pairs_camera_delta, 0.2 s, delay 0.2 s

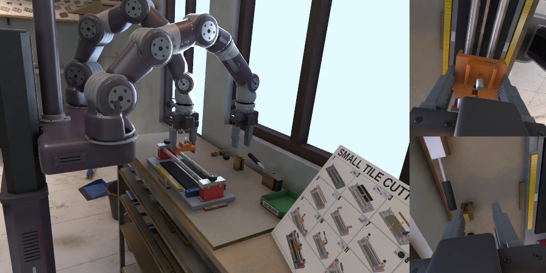R 134 25 1113, -6 95 30, -87 9 -48, 45. L -79 32 1082, -7 95 31, -86 10 -49, 66. Base. Camera 497, 6 -95 -30

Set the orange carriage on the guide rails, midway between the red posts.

R: position x=+0 y=+0 z=+0 rotation rx=+0.1 ry=+0.1 rz=+0.0 | L: position x=+18 y=+17 z=-24 rotation rx=-0.4 ry=+0.5 rz=+0.0 grip=-10 | base forward=+0 left=+0 turn_left=+0.0
